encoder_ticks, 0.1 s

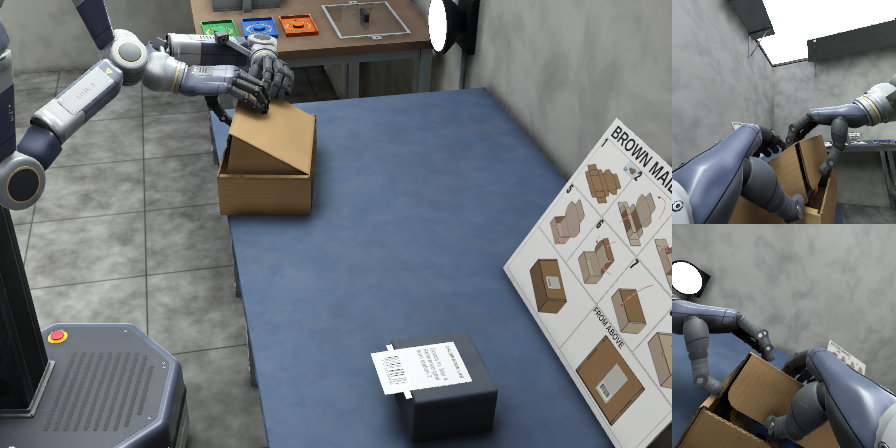R joints -3 4 -50 105 -51 -62 62, 454 37 949, 53 9 -84, 85 -2 53, 61, tips 15 9 124, 21 85 125, 4 85 125, -12 85 122, -27 86 109. L joints 22 24 -4 57 95 -99 -67, 468 107 942, -17 -88 -45, -51 47 -72, 73, tips 16 -5 122, 21 -93 126, 3 -92 125, -12 -93 122, -27 -94 107. Torso joints 636. Base. Camera 618 -1388 1638, 0 83 -55, 100 0 0
2012,2088,1475,3239,1463,1342,2751,61,15,9,124,21,85,125,4,85,125,-12,85,122,-27,86,109,2297,2318,1998,2697,3127,922,1289,73,16,-5,122,21,-93,126,3,-92,125,-12,-93,122,-27,-94,107,636,0,0,2048

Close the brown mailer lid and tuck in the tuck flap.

2014,2073,1477,3225,1453,1356,2763,47,14,11,124,21,85,125,4,84,126,-12,85,122,-27,86,109,2295,2322,1998,2682,3127,924,1271,85,1,9,119,21,-92,125,3,-93,125,-12,-93,122,-27,-94,107,635,0,0,2048
